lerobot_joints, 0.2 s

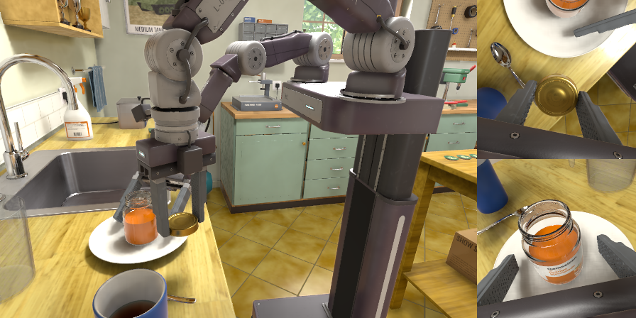R joints -31 90 52 113 30 44, 555 252 40, 36 75 -56, 90 -43 0, 110. L joints 24 55 84 0 42 100, 470 365 106, 0 -1 -100, -83 -55 0, 56. Torso joints 840. Camera 436 793 367, -13 -93 -34, -99 13 2
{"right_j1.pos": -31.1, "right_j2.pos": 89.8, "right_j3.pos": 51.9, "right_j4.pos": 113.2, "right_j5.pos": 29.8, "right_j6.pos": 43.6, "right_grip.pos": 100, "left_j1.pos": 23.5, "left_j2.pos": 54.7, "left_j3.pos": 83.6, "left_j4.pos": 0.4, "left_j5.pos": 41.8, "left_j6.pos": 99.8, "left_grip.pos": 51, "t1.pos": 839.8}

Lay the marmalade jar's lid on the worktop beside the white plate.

{"right_j1.pos": -28.7, "right_j2.pos": 80.0, "right_j3.pos": 70.6, "right_j4.pos": 122.4, "right_j5.pos": 35.1, "right_j6.pos": 30.3, "right_grip.pos": 100, "left_j1.pos": 24.3, "left_j2.pos": 60.8, "left_j3.pos": 83.1, "left_j4.pos": -0.2, "left_j5.pos": 36.0, "left_j6.pos": 94.3, "left_grip.pos": 42, "t1.pos": 839.9}
